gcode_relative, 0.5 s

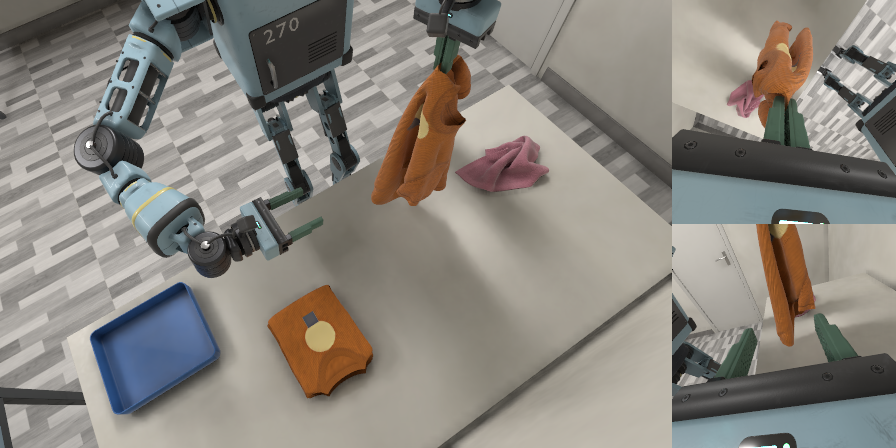R 498 -226 301, -1 99 -16, 100 1 -2, 70. L 501 70 510, 0 0 -100, -96 -29 0, 3. Base. Camera 867 -329 999, -40 17 -90, 52 85 -7

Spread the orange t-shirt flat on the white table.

T2 G91 G1 X0.0 Y0.0 Z0.0 A0.0 B0.0 C0.0 S0.0
